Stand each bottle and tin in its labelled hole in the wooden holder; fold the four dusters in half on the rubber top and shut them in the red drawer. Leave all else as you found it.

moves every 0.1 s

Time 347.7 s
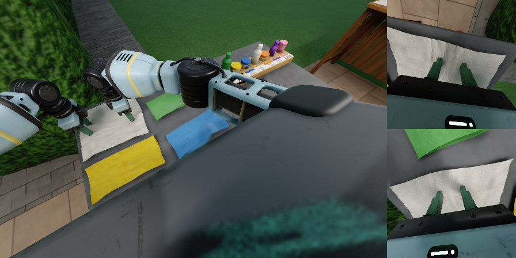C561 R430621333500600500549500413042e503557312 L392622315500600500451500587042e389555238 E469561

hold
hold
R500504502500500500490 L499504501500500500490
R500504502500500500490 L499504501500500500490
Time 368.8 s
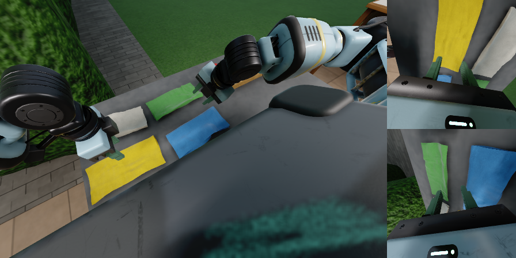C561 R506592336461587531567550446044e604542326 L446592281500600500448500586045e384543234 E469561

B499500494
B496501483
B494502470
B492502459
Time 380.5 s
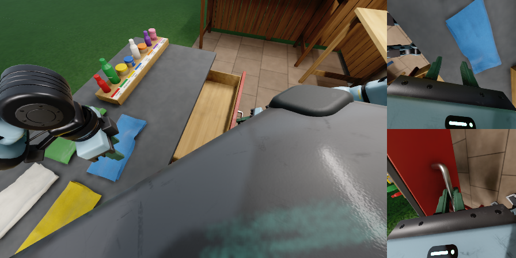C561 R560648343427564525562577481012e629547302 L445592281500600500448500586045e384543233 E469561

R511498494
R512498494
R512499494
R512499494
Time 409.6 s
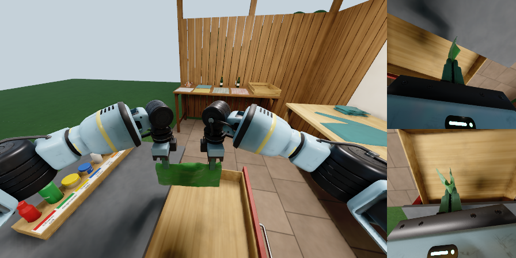C530 R517594338499600500500500400003e578554297 L475595338500600500499500600003e410550291 E500530

B504495451
B504496458
B503496464
B503497472
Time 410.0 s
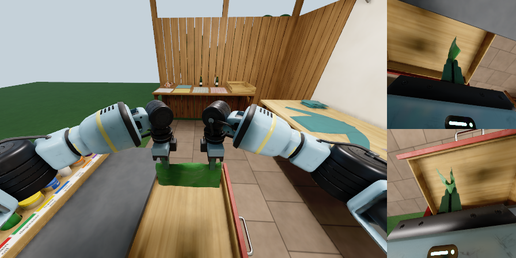C530 R517594338499600500500500400003e580554296 L475595338500600500499500600003e412550292 E500530

B502498480
B501499488
hold
hold
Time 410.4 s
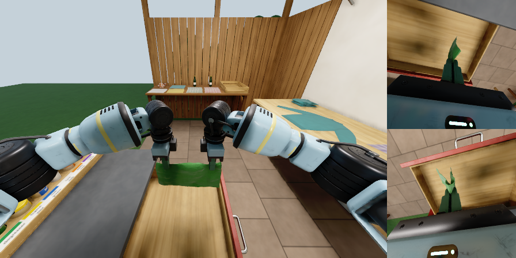C530 R517594338499600500500500400003e581554296 L475595338500600500499500600003e413550293 E500530

hold
hold
hold
R500500500 E500504
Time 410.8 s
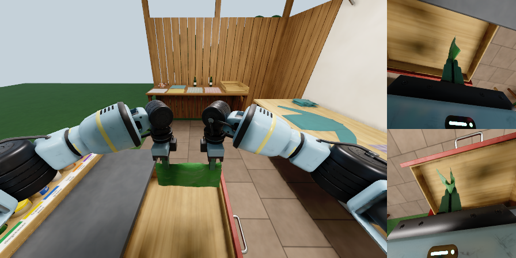C530 R517594338500600500500500400003e581554296 L475595338500600500499500600003e413550293 E500530

E500523
E500551
E500575
E500579
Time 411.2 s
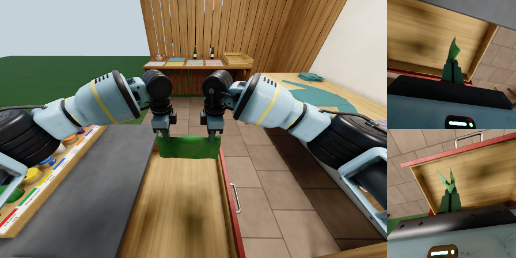C540 R517590339500600500500500400003e581550297 L475591339500600500499500600003e413546294 E500540

E500561
hold
hold
hold
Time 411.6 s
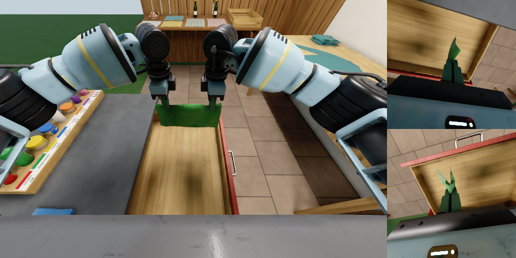C552 R517586341500600500500500400003e581546299 L475587341500600500499500600003e413542296 E500552

hold
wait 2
L500500501
R500503504 L500503504
R500506509501500500500 L500506508501500500500
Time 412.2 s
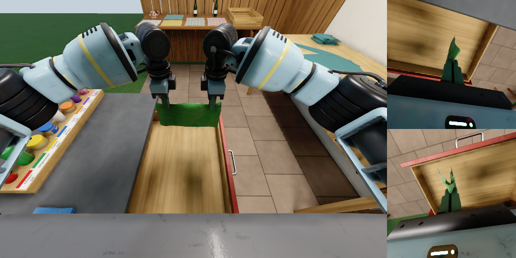C552 R517587343500600500500500400003e580546299 L475588343500600500499500600003e413542296 E500552

R500509514502500500500 L500509514502500500500
R501512518502500500500 L500511519502500500500
R500514521502500500500 L501514522502501500500
R500515524503500500500 L501516524503501500500
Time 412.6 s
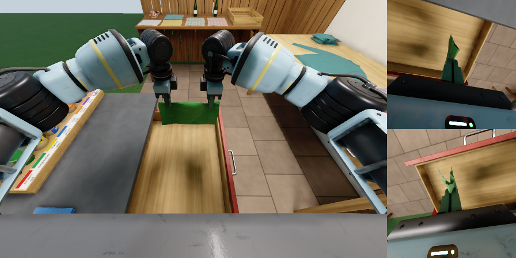C552 R517592351500600503500503400003e577547300 L475593351500600503500497600003e417544297 E500552

R500516525503500500500 L500516524503500500500
R500516524503500500500 L500515524503500500500
R500516524503500500500 L500516525503500500500
R501516524503501500500 L501516524503501500500
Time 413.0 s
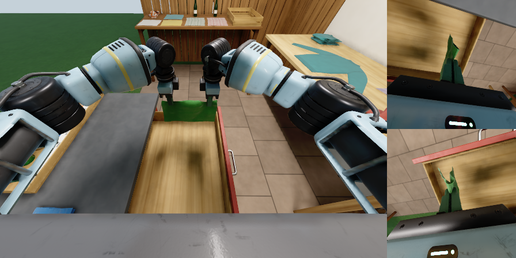C552 R517599362500600507500507400003e570549300 L475600362500600507500493600003e424547299 E500552

R500517524503501500500 L501517523503501500500
R500517522503500500500 L500518522503500500500
R500520520503500500500 L500521520503500500500
R500523517503500500500 L501523517503500500500
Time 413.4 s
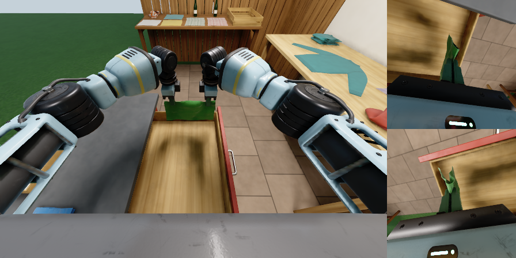C552 R517607370500599511500511401003e561552300 L475607370500599510500490599003e433551300 E500552

R500525512 L500525513503500500500
R500527509502500500500 L500527508
R499527505503500500500 L500528504502500500500
R499528501 L501528501502500500500
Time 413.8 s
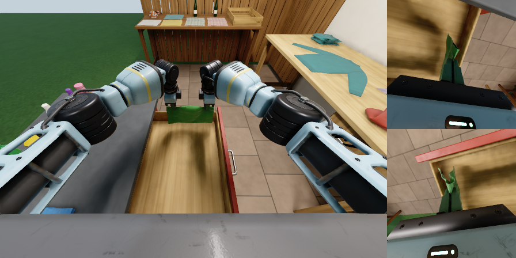C552 R518618374500599513500513401003e555557299 L475619374500599513501487599003e439556299 E500552

R500528498502500500500 L500528499502500500500e499511498
R500528496 L500528497502500500500
R501526492503500500500 L500525492503500500500
R499523487504500500500 L500522487504500500500
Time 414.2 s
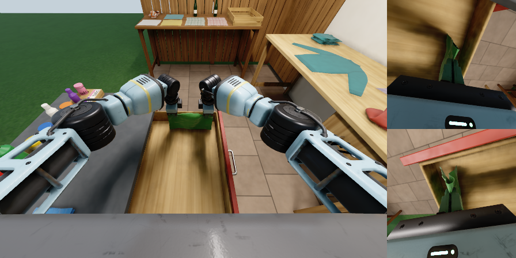C552 R518632371500598518500518402003e558563298 L475632371500598517501483598003e436562298 E500552

R501520481504500500500 L499520482504500500500
R500517479505500500500 L500518479504500499500
R500518479505500500500 L500517479505500499500
R500519479505500500500 L500518480506500500500
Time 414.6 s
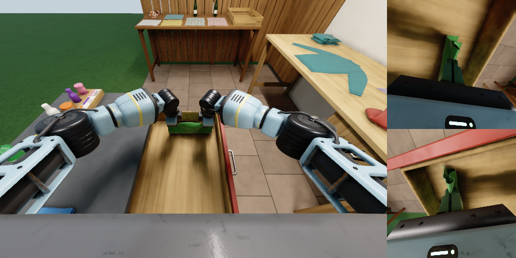C552 R517640362500597525500525403003e570569296 L475640363500597525500475597003e424567295 E500552

R500519480506500500500 L500518481506500500500
R500519481507500500500 L500519481506500500500
R500519482506500500500 L499519482507500500500e486508493
R500520482506500500500 L499520482507500500500e488508493
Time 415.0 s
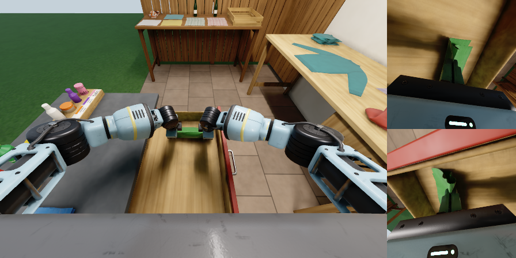C552 R517647355500594533500533406003e578575293 L475648355500594533500467594003e417571292 E500552

R500518485505500500500 L500518485505500500500
R500515488504500500500 L500515488504500500500
R500510492503500500500 L500511491503500500500
R500509493502500500500 L500508494502500500500
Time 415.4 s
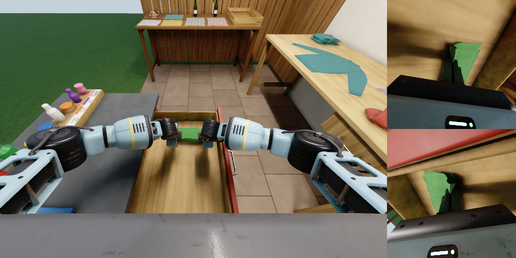C552 R517654349500592540500540408003e580579291 L475655349501592540500460592003e414575290 E500552

L500504497501500500500
hold
L500500500
hold
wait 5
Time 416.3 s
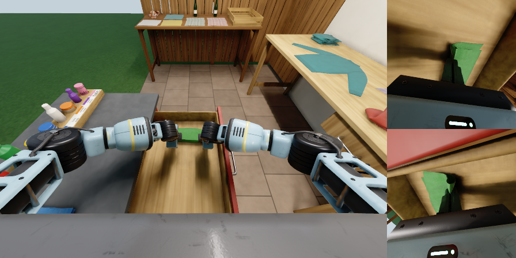C552 R517655349500592540500540408003e581580290 L475656349500591540500460591003e414576289 E500552

R499500500501500500531 L500500500500500500532
hold
R500501500500500500500
hold
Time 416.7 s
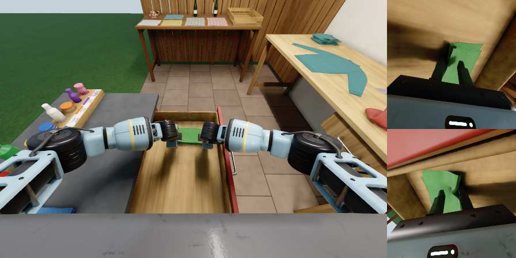C552 R517655349500591541500541409034e581580290 L475656349500592540500460592035e414576289 E500552

R500500500
hold
R500496498 L500496499
R500489496 L500489496
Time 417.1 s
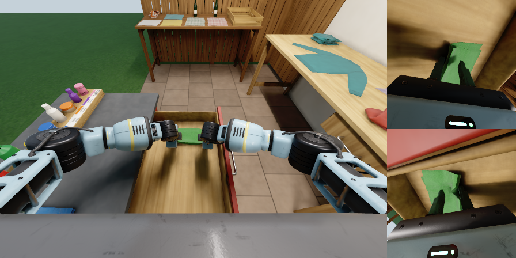C552 R517654348500591541500541409034e581580290 L475654348500591540500460591035e413576289 E500552

R500480493 L500479492
R500471489e512485504 L499471488
R500465488498501500500e511481506 L499464489498501500500
R500460489494502500500 L499458491494502501500
